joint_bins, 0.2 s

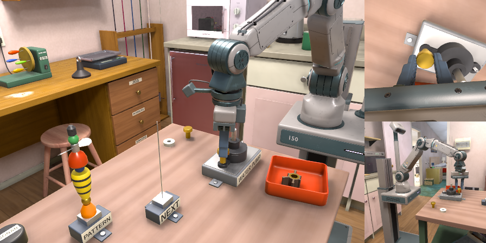R joints 3 35 -17 81 10 65 46, 621 -143 1042, 1 -1 -100, -93 -38 0, 28. Torso joints 538. Base. Camera 1187 113 1395, -76 -50 -41, -54 84 -3

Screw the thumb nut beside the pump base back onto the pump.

117 131 110 128 140 130 203 0 128 128 128 128
